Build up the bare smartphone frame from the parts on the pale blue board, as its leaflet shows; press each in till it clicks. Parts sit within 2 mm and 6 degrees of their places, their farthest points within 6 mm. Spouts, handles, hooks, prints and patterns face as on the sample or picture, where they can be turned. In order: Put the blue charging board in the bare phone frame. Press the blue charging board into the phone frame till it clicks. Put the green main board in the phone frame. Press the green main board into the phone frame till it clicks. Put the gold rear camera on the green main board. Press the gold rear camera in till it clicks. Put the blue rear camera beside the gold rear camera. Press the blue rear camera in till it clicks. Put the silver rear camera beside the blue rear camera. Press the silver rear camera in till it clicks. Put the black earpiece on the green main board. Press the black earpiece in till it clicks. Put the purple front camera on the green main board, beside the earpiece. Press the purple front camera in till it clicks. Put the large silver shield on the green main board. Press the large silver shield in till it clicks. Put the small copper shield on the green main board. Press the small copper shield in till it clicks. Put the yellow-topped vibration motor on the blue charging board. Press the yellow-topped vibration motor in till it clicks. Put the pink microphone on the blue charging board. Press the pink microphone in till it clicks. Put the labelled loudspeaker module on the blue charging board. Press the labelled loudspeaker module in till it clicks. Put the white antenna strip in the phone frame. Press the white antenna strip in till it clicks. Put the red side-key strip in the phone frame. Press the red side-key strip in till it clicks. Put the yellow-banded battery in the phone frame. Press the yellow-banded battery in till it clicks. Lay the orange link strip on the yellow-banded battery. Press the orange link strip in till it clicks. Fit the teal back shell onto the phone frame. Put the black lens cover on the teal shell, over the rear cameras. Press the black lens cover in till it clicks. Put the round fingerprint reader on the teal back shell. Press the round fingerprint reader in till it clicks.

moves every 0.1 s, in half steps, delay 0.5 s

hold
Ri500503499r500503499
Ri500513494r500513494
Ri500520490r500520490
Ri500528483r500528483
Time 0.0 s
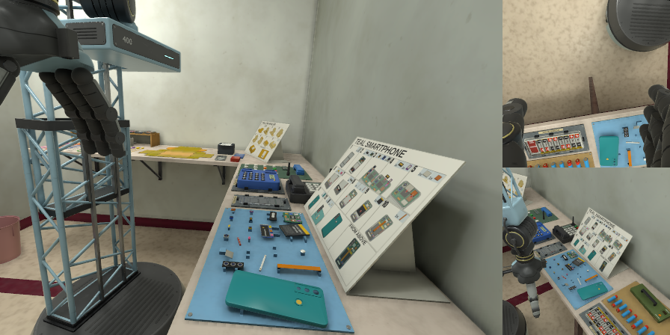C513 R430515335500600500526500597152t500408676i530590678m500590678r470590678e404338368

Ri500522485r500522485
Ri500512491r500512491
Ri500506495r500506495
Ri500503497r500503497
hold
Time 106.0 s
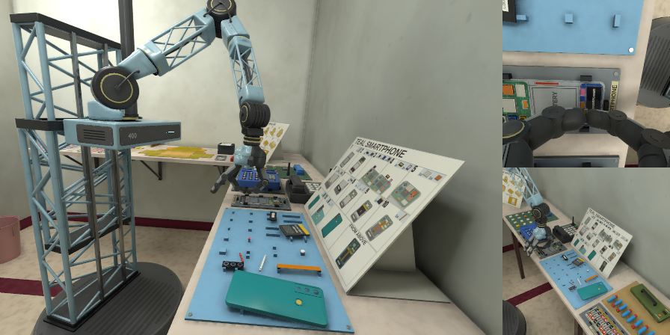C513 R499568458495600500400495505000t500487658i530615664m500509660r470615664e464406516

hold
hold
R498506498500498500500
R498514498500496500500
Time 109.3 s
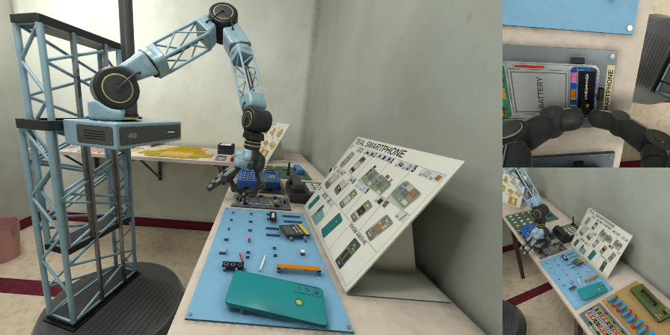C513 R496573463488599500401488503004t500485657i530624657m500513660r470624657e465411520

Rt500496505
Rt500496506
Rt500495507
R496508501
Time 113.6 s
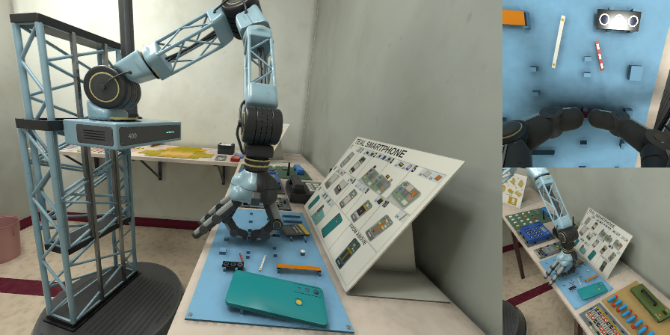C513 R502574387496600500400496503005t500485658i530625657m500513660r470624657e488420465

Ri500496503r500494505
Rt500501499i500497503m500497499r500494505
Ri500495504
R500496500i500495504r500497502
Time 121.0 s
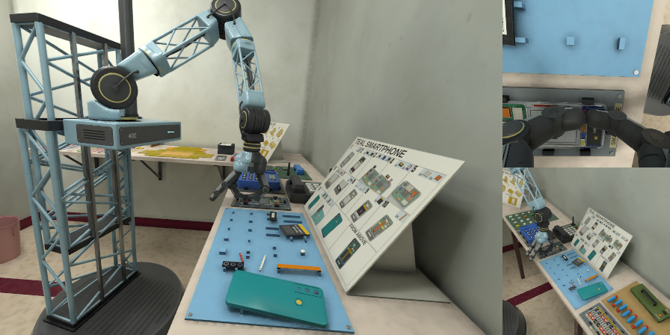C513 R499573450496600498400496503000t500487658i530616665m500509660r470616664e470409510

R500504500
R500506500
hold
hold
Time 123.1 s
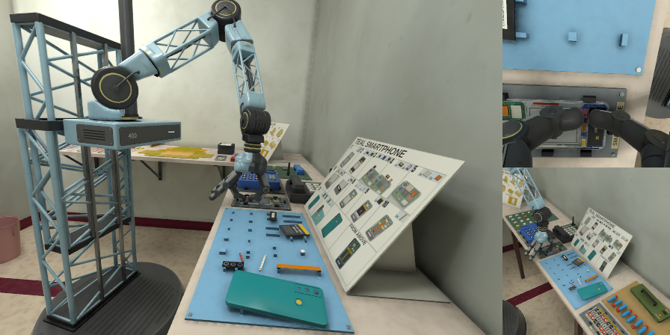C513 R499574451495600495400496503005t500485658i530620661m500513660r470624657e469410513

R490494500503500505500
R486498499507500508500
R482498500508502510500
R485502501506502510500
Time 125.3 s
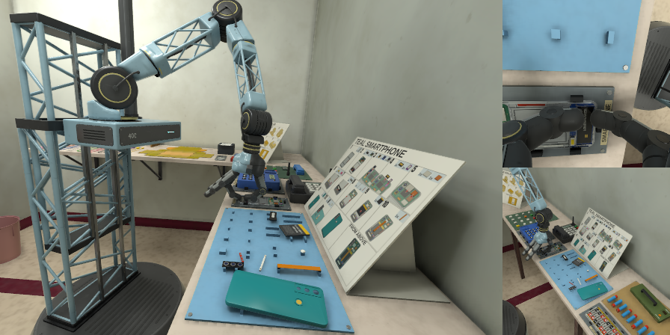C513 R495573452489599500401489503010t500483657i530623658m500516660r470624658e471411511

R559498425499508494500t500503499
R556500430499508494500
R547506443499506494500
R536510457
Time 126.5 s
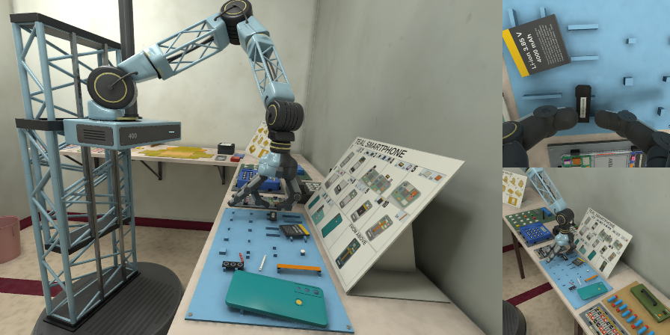C513 R520568422496600500401496513019t500478658i530623658m500520660r470624658e482417494

R500522502
R500518500
R500512498
R500508500
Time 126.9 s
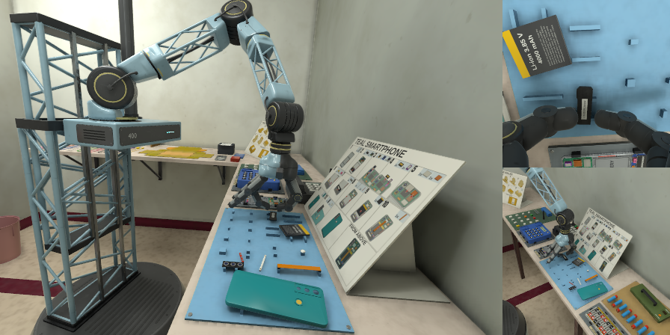C513 R520568422497600500401497512019t500478658i530623658m500520660r470624658e483417494

hold
hold
hold
Rt500499499
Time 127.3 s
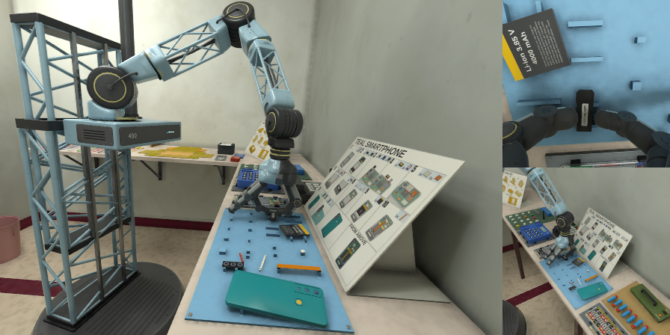C513 R520572422497600500401497512019t500478658i530623658m500520660r470624658e484420493

Rm500496500
Rm500495500
hold
Rt500501500m500499500r500501499
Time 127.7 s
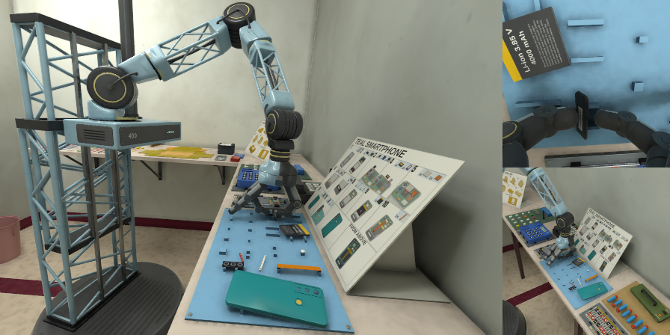C513 R520573422497600500401497512019t500478658i530623658m500520660r470624658e485420492

Rt500503500i500499501m500499499r500499501
Rt500502500i500501498m500498500r500501499
Rt500505500
Rt500501500i500502498m500499500
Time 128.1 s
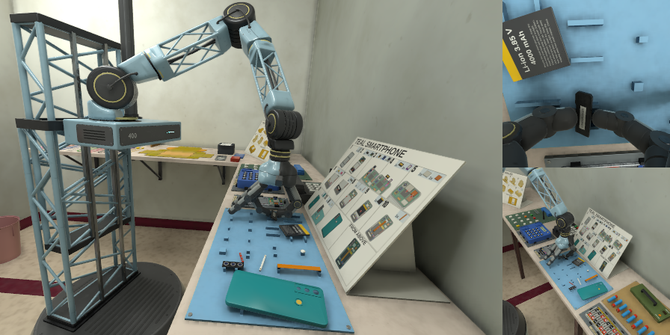C513 R520573422497600500401497512016t500477657i530623658m500517660r470624658e485420492

Ri500501499m500499499r500499501
Ri500500499r500498502
Ri500499501r500497502
Rr500497502
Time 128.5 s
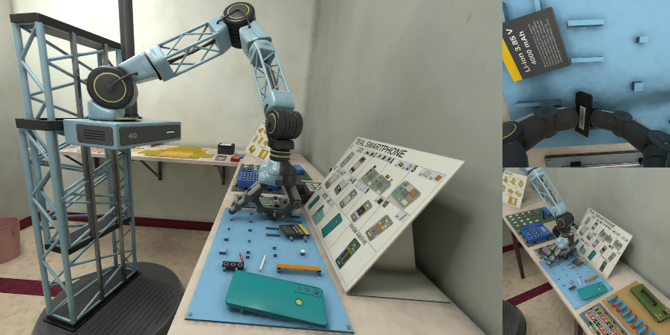C513 R520573422497600500401497512013t500479658i530622660m500515660r470623659e485420493

Rr500498502
Ri500501499r500495504
hold
R500496500r500498502
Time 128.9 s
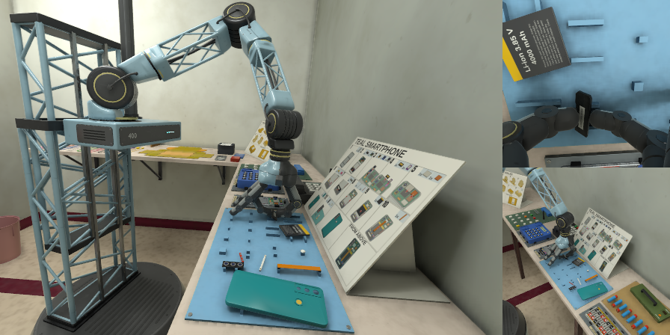C513 R520573422497600500401497512012t500479658i530618663m500514659r470621660e485420493

R500486500i500499501r500499501
R494476509t500502499i500498502m500499500
R483470521i500498501r500502499e479478522
R474476535500498500500t500503500i500507494m500500501r500509492
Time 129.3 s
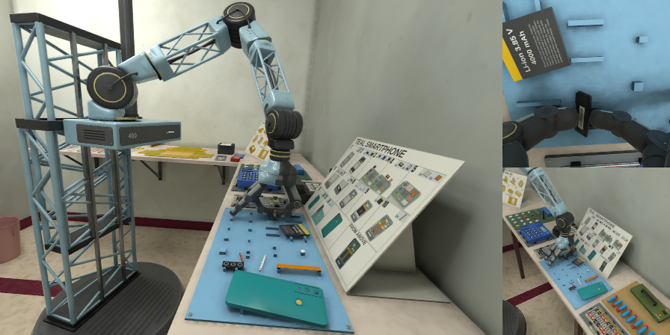C513 R520573422497600500401497512012t500479658i530618663m500514659r470618663e485420493

R481490529t500501501r500509492
R494500511500498502500t500501500i500503497m500499500r500505495
Rt500502500i500502498m500500501r500506495
Rt500501500i500501499m500499500r500505496
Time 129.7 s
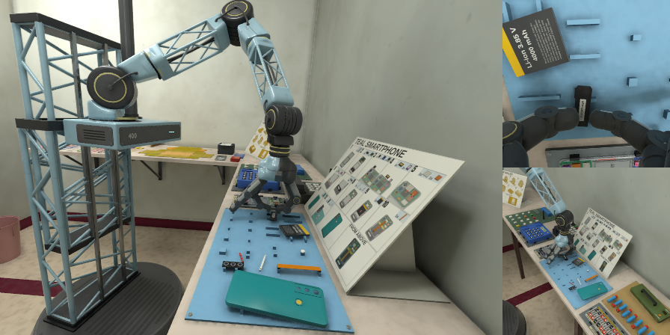C513 R520571423497600500401497512011t500479658i530618663m500514659r470615665e483418493

Rt500502499i500498502m500498499r500502498
R500496498t500497500i500502499m500505500r500503497
R503490495500502500500t500496500m500507500
R511488486500506498500
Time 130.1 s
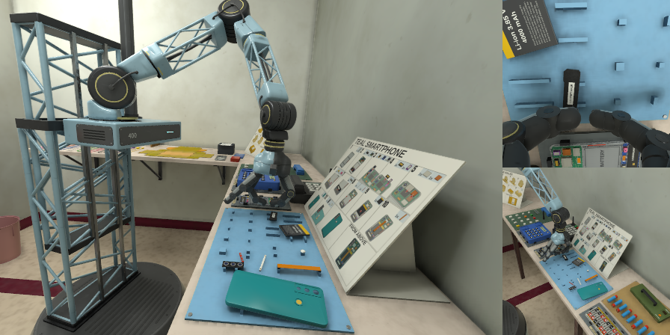C513 R516568428496600500401496511009t500481658i530622659m500513660r470619662e479415498

R521498472501510496500
R521508468501510496500
R514514481
R505510495
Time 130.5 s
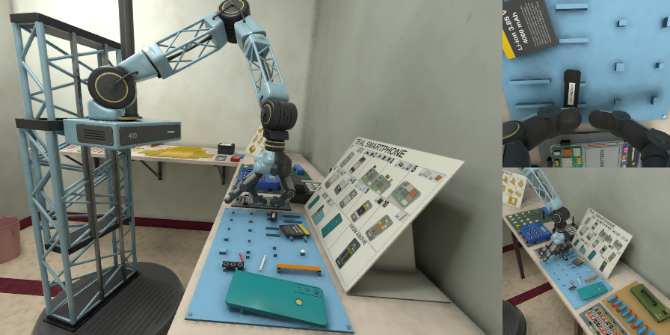C513 R516567428496600500401496511010t500482657i530623658m500515660r470623659e479415498

hold
R500500500
hold
hold
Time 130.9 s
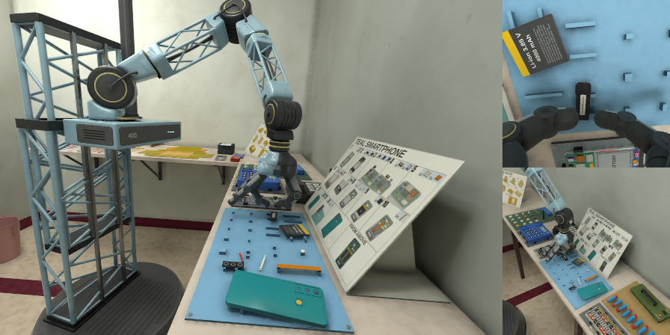C513 R520567422498600500402498517018t500479657i530624658m500520660r470624657e481416495

R500510500500502500500
R500518500
R500522500
R500518500
R500512500
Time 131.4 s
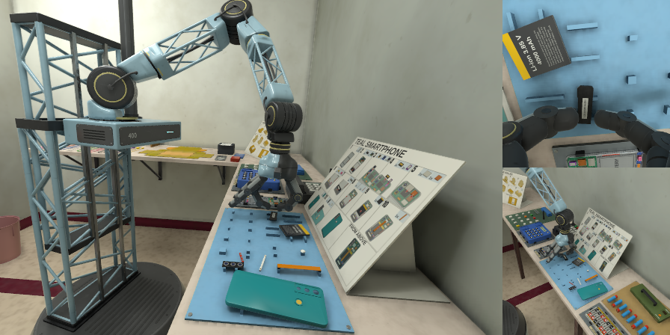C513 R520568422498600500402498517018t500479657i530624658m500520660r470625657e482417494

R500508500
hold
hold
hold
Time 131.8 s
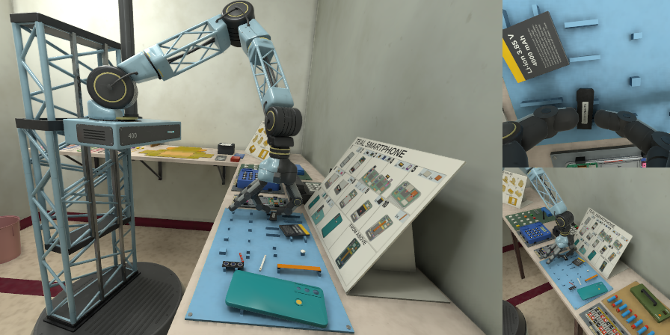C513 R520571422498600500402498518018t500479657i530624658m500520660r470625657e484419493

hold
hold
Rt500502500m500499500
Rt500505500m500496500
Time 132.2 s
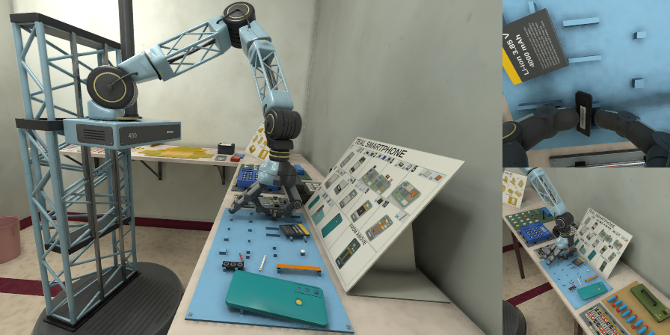C513 R520573422498600500402498518018t500479657i530624658m500520660r470625657e485420493

Rm500495500
Rm500495500
Rt500499500i500500499m500499499r500499501
Rt500499500i500498502m500499499r500494505
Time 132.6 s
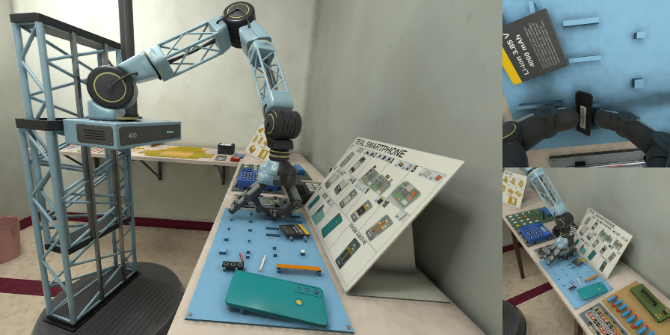C513 R520573422498600500402498518018t500479657i530624658m500520660r470625657e485420493

Rt500501500i500496503m500498499r500493506
Ri500497503r500492506
Ri500497502r500492506
Rm500498499r500493505
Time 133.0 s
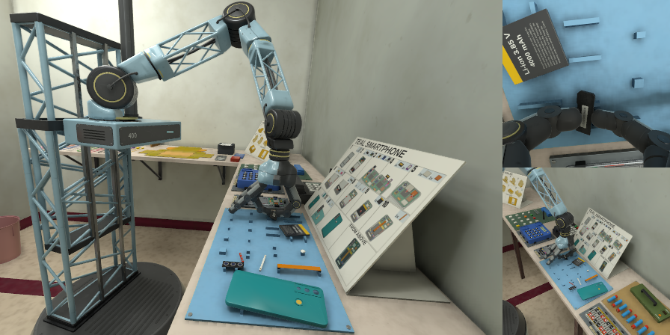C513 R521573422499600500402498518010t500483657i530624658m500516660r470625657e485420493

Ri500499500r500494504
Ri500496503
R500494498i500494504
R498486500i500494504
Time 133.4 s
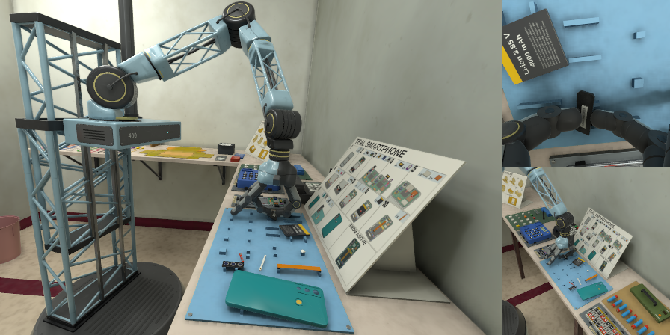C513 R521573422499600500402499518010t500483657i530617664m500515659r470617663e485420493

R492476510500498500500t500501500m500498500
R483470523t500501500
R474478535500496502500t500501501i500515489m500500502r500515489
R482492527t500501500i500513491m500499500r500513491
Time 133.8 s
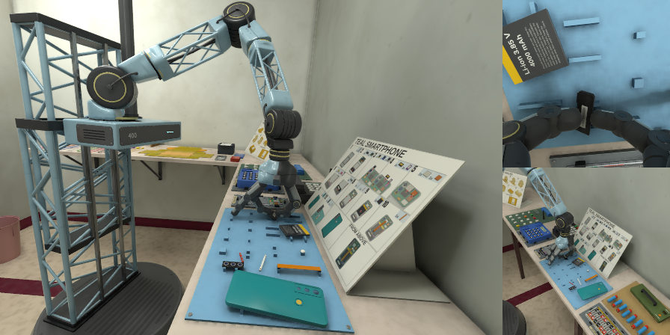C513 R521573422499600500402499518009t500483657i530615664m500515659r470610668e485420493

Rt500500501i500512491m500501501r500512491e495500513
hold
hold
R506500493500504500500t500498500m500502500
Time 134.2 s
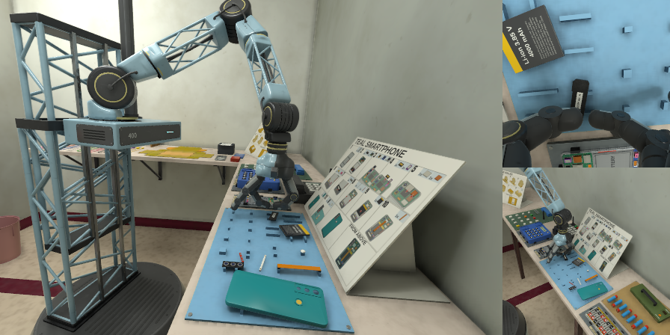C513 R518568426499600500401499517006t500484657i530610668m500513659r470610668e481416495

R512500484500510500500t500495500m500506500
R518502475500514500500t500492500m500509500
R519504471500516498500t500493500m500507500
R515506479500512498500
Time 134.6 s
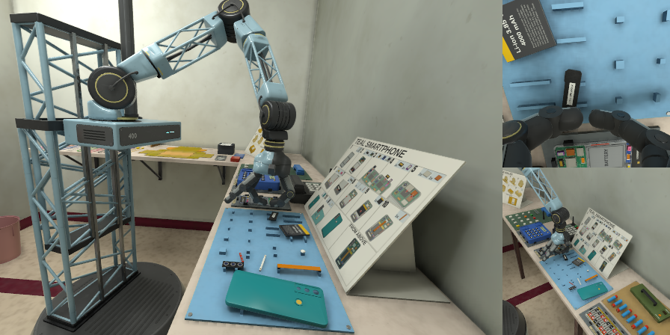C513 R516568428498600500401498516006t500484658i530624658m500513660r470624658e479414498

R506506489500506500500
R503504497
hold
R500500500
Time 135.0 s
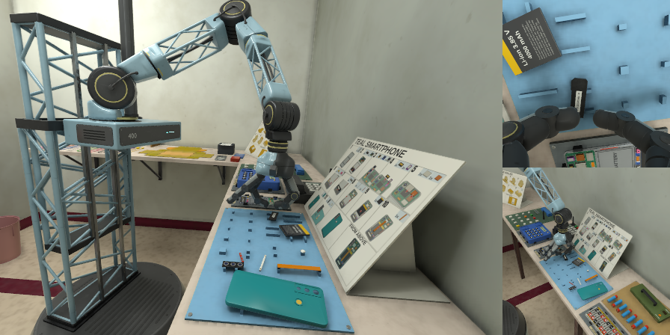C513 R519568425498600500403498522015t500480658i530624657m500518660r470623658e481416496

hold
R500502500
R500508500
R500516500500502500500
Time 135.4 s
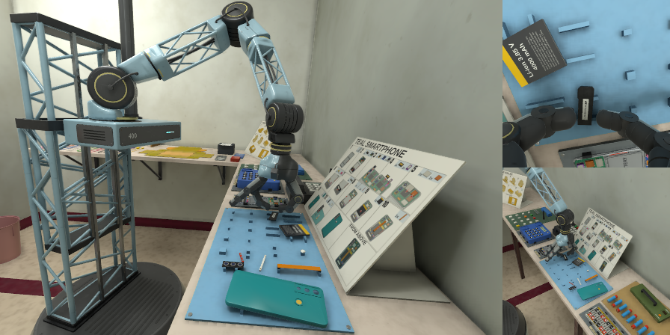C513 R521569422498600500404498528023t500476658i530624657m500522660r470623658e483419495

R500518500
R500516502
R500510502
R500504500
hold
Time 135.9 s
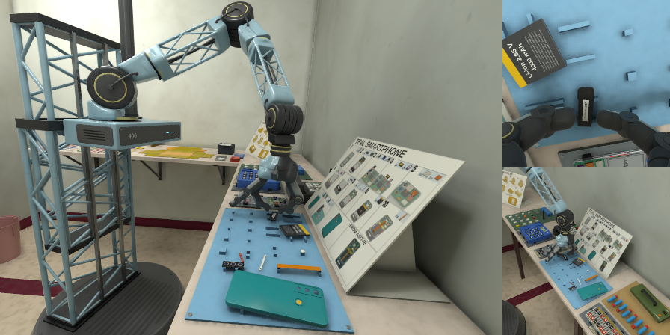C513 R521570422498600500404498528023t500475658i530624657m500522660r470623658e483419495

hold
R496500501
R491500502
R491500502
